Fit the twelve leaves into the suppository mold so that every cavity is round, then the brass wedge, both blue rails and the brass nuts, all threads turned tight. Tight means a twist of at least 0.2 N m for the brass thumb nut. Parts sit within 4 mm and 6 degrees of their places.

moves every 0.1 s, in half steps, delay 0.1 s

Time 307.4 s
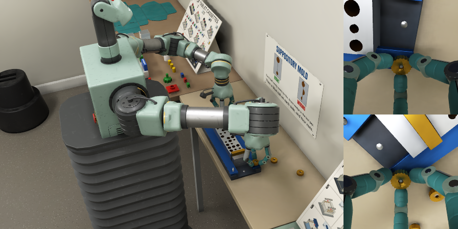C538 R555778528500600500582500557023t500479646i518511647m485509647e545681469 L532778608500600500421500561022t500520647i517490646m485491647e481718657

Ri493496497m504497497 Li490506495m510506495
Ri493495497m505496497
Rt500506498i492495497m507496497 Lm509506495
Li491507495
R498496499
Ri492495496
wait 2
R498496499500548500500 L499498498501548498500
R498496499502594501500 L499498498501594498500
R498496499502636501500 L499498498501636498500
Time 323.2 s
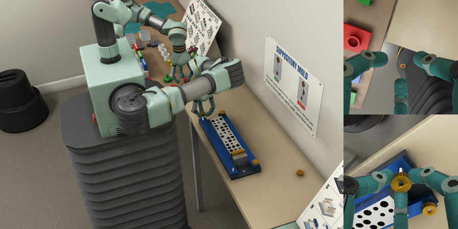C538 R510774601500600500574500567021t500482646i517509646m485509646e532688539 L490762656500600500592500461037t500527647i522486646m477487646e429683684

R499520498501548498500
R499514496501594498500e500538494
R499506498500632500500
R499502498500652500500
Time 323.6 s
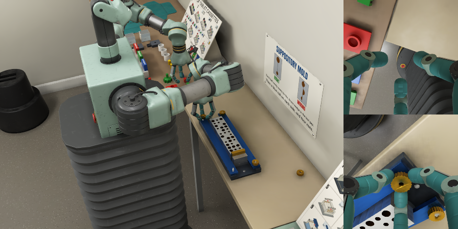C538 R510778601500600500585500553021t500482646i517509646m485509646e531692540 L490762656500600500592500461037t500527647i522486646m477487646e429683684

R499498498500660500500i488496495m509494495
R499500498502662499500
R499498498502664499500e497548489
R499498498502664499500
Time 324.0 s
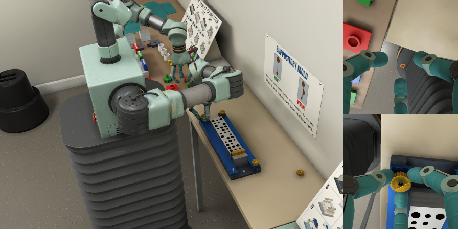C538 R510779601500600500597500475021t500482646i517508646m485509646e531698538 L490762656500600500592500461037t500527647i522486646m477487646e429683684

R499498498500664500500
R499498498500664500500
R498498499500664500500
R498498499501664498500e488552492
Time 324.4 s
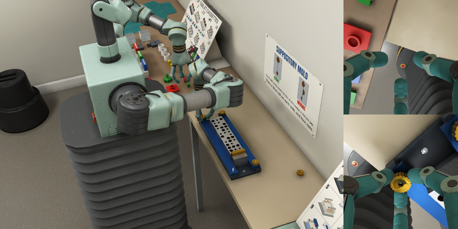C538 R510779601500600500535500406021t500482646i516509646m485509646e531706536 L490762656500600500592500461037t500527647i522486646m477487646e429682684

R498498499501662498500
R501498498501662498500
R501498498502662501500
R499500498502664501500i488499495m510491494
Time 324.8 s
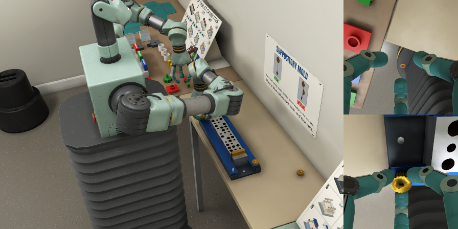C538 R510778602501600499463500407020t500483646i517507646m485511646e529712535 L490762656500600500592500461037t500527647i522486646m477487646e429682684

R501498498502662501500
R499498498500660500500
R501498498501656498500e487524501
R501498498501656498500e493510502 L499498498
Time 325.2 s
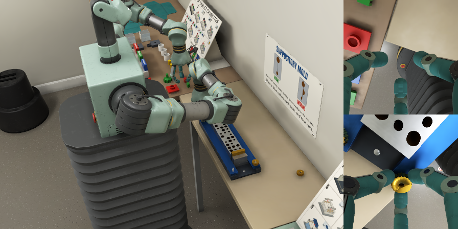C538 R510779602500600500406500467020t500483646i516510646m484510646e527719533 L490762656500600500592500461037t500527647i522486646m477487646e429682684

R501498498501654498500e497502503
R501498498502656499500e497502503
R501498498502656501500e498504501
R501498498502656501500e498504501
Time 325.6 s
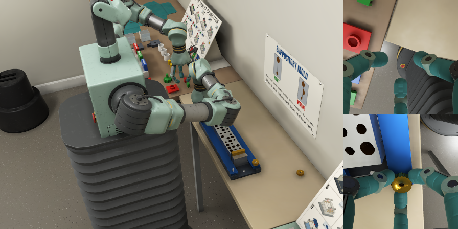C538 R510779601501600499411501546020t500483646i516510646m484509646e526721533 L490762656500600500592500461037t500527647i522486646m477487646e429682684

R501498498502656501500
R501498498501658498500t500506497m510493495
R501498498501630498500t500503499i494498498m505497498
R501496498501586498500t500499500i500501500m499500500
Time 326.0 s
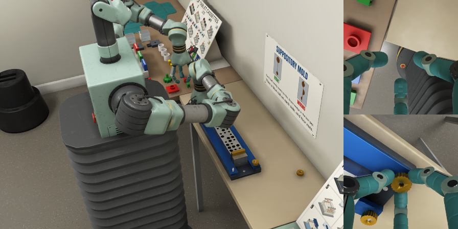C538 R510779601500600500473500596020t500483646i516510646m484509646e525723533 L490763656500600500592500461037t500527647i522486646m477487646e429682684

R502494499t500499500i501501500m498501500
R501492498i499501500m500499500
R501484498500506500500i499501500m499500500
R499472498t500498499i501502499m497502500
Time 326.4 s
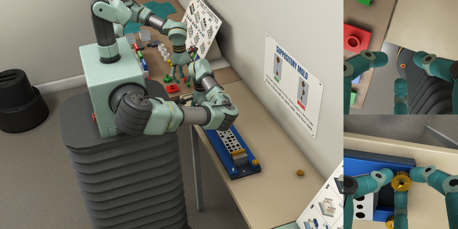C538 R510778601501600500510500600024t500481646i519510647m483510646e524725533 L490763656500600500592500461037t500527647i522486646m477487646e429682684

R505464491500490500500t500493500i505503499m494503500
R514464481500474500500t500492500i506503499m495503500
R531470463500446500500t500495500i504502500e542454470
R549478445500418500500t500498500i501500500e556440449
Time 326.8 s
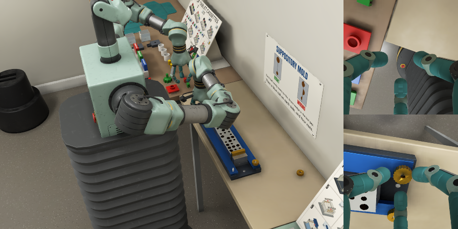C538 R511774600501600500504500600036t500474646i523513646m479512646e527721531 L490763656500600500592500461037t500527647i522486646m477487646e429682684

R568482428500390500500e563434431
R583484413499368502500m499501500
R591486405499354502500
R594486402499346502500
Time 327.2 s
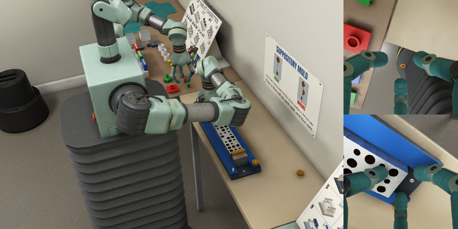C538 R522772590501600500450500586037t500473646i523513646m478513646e537711519 L490762656500600500592500461037t500527647i522486646m477487646e429682684

R595488400500344500500
R595488400498342499500
R593490402498346499500
R589492405498352499500e522450415
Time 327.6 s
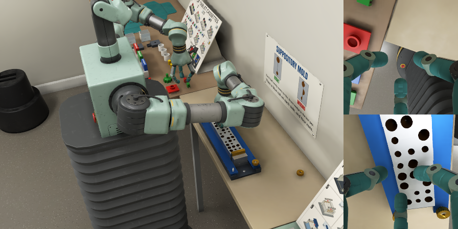C538 R535770577501600500405501532037t500473646i523513646m477513646e543703508 L490763656500600500592500461037t500527647i522486646m477487646e429682684

R586492408500356500500e517458419
R588494409500356500500e512462422
R591496407500354500500
R591498405498350499500
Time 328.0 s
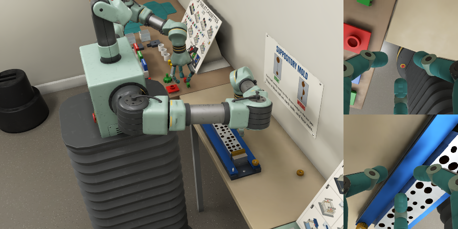C538 R549770563501600500410501457037t500473646i523513646m477514646e546695494 L490763656500600500592500461037t500527647i522486646m477487646e429682684

R591498405498350499500
R589500405500352500500
R589500407500354500500
R586500408500356500500
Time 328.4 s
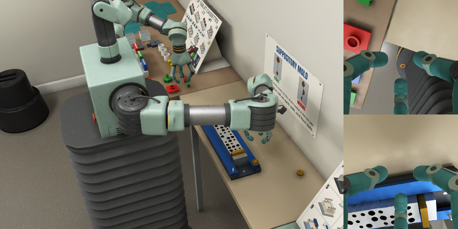C538 R564770548500600500475500403037t500473646i523513646m477514646e547688482 L490762656500600500592500461037t500527647i522486646m477487646e429682684

R586502410500358500500
R583502411500360500500
R583504411500362500500
R581506413498364499500
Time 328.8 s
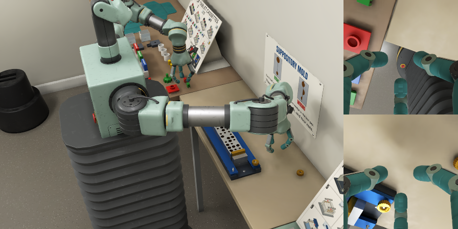C538 R578771534500600500546500411037t500473646i523513646m477514646e546685476 L490762656500600500592500461037t500527647i522486646m477487646e429682684

R580504415501366498500
R571504427500382500500
R548502447500418500500
hold
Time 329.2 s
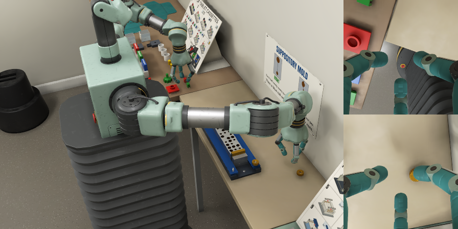C538 R588771524500600500588500453037t500473646i523513646m477514646e546685474 L490763656500600500592500461037t500527647i522486646m477487646e429682684

hold
hold
hold
hold
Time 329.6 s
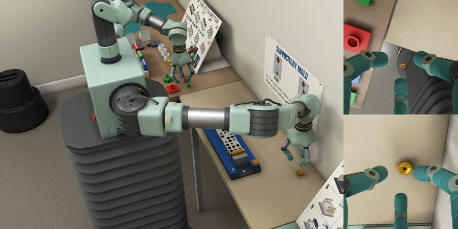C538 R592772520500600500596500471037t500473646i523513646m477514646e546685473 L490763656500600500592500461037t500527647i522486646m477487646e429682684

R508506488501484498500
R516514480501470498500
R517514478500470500500
R511510484500480500500
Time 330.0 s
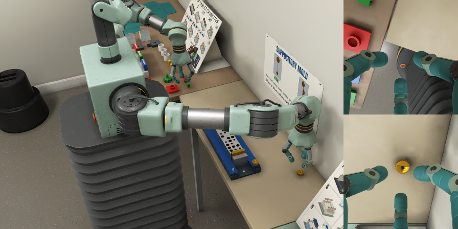C538 R593773519501600500598499480037t500473646i523513646m477514646e546686473 L490763656500600500592500461037t500527647i522486646m477487646e429682684

hold
hold
hold
hold
R496510499t500502500i499499500m501499500 L501496488500486500500t500497499i498502500m502501500
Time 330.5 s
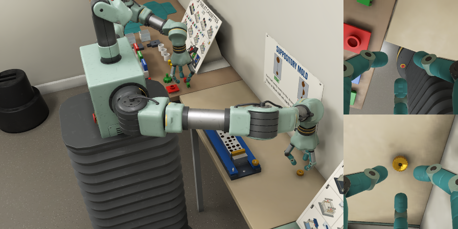C538 R595774518500600500599500486037t500473646i523513646m477514646e546687474 L490763656500600500592500461037t500527647i522486646m477487646e429682684

R496524499t500502499i497498499m503498499 L507498475500466500500t500496499i496503499m503502499
R496542499t500502500i499500500m501499500 L515498456500436500500t500498500i498502500m502501500
R498552499i497499499m503498499 L519500439500410500500t500497499i497502499m503502499
R498554499500498500500t500500501i500501501m500500501 L526502424500388500500t500501501i501500501m500500501
